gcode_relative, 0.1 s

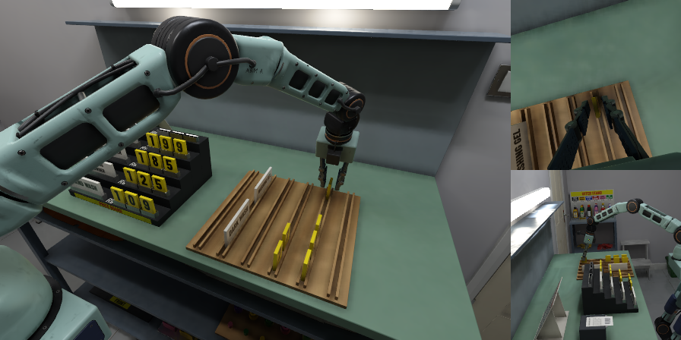R 666 -357 66, 31 -1 -95, 0 -100 1, 30. Base. Camera -7 -391 505, 78 32 -53, 39 -92 1

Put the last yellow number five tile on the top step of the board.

G91 G1 X0.0 Y0.0 Z0.0 A0.0 B0.0 C0.0 S0.0
